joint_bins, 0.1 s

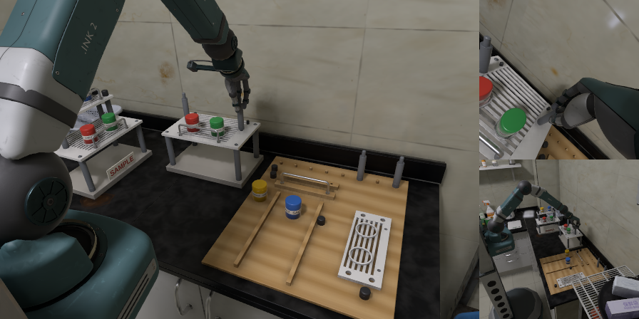R joints 7 40 92 9 1, 711 -65 219, 3 1 -100, 99 -13 3, 10, tips 14 36 125, 22 61 126, 4 60 126. Torso joints 712. Base. Camera -147 -313 601, 81 24 -53, 25 -97 -6

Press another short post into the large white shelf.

128 129 128 127 128 0 129 124 130 129 128 128 130 132 129 128 128 128 128
